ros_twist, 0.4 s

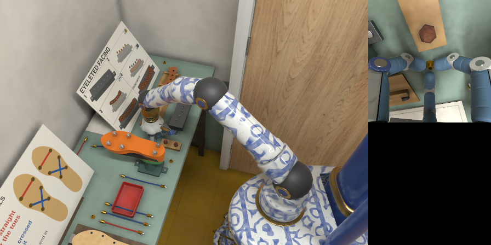R 475 -361 5, 0 0 -100, 92 39 0, 15, tips 0 -15 133, 14 8 133, -14 8 133. Base. Camera 371 411 1178, -2 -58 -81, -100 7 -3

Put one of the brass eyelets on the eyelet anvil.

twist: {linear: {x: 0.000, y: 0.000, z: 0.000}, angular: {x: 0.00, y: 0.00, z: 0.00}}
gripper: {position: 0.003}
thumb: {thumb_x: 0.000, thumb_y: 0.013, thumb_z: 0.000}
index: {index_x: -0.013, index_y: -0.008, index_z: 0.000}
middle: {middle_x: 0.013, middle_y: -0.008, middle_z: 0.001}
cmd_vel: {linear: {x: 0.000, y: 0.000}, angular: {z: 0.000}}
